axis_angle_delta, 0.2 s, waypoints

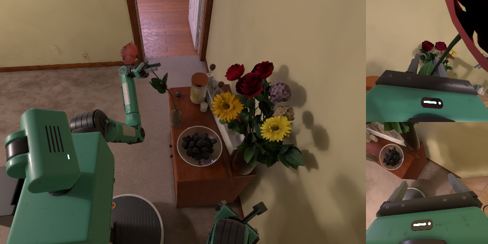R 568 -124 1271, 38 33 -86, 65 -76 0, 110. L 335 696 1171, 87 -27 42, -38 -90 21, 39. Camera 360 -238 2021, 8 55 -83, 99 -11 2

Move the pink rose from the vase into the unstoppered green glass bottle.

right position: 0.0 0.0 0.0
left position: -1.4 0.3 -1.2; rotation: 0.89 0.46 0.01 0.5; gripper: 4.7
